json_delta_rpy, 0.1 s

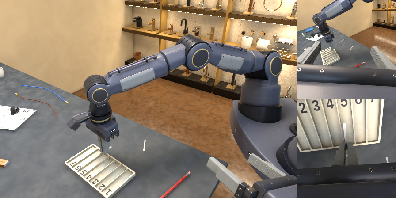R 659 -3 896, 0 0 -100, 68 -74 0, 5. L 368 279 1097, 38 -92 -9, -88 -34 -33, 110. Camera 565 585 1431, -8 -86 -51, -100 9 0

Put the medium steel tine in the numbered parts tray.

{"right": {"position": {"x": 0.3, "y": 6.6, "z": -4.7}, "rotation": {"roll": 0.1, "pitch": -0.1, "yaw": 1.0}, "grip": 0.06}}
